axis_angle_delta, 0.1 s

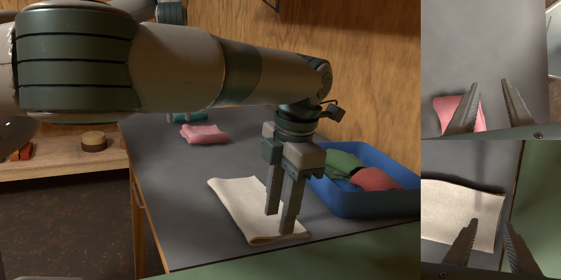R 683 -224 844, -2 9 -100, 32 -94 -9, 45. L 473 156 912, 7 2 -100, -95 -32 -7, 38. Base. Camera 544 -786 1203, 2 94 -35, 100 -1 3

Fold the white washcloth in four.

right position: -0.1 0.1 -0.9
left position: 0.0 0.0 0.0
base: 0.0 0.0 0.0
